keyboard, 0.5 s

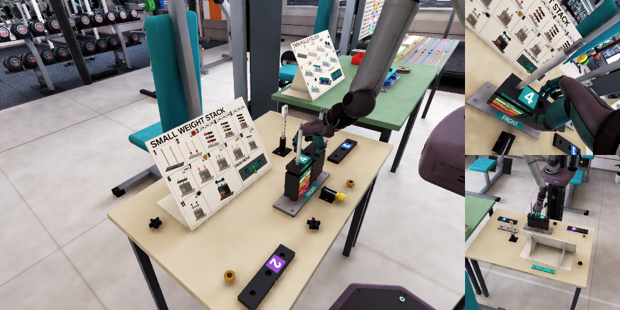R 217 485 712, 4 99 10, -76 -3 65, 40, tips 16 19 125, 24 73 125, 7 73 125, -10 43 56, -22 42 51. Base. Camera 640, -3 56 83, 100 5 0

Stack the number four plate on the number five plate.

> f9 x15 thumb -4 -30 14 index 2 16 6 middle 1 15 7
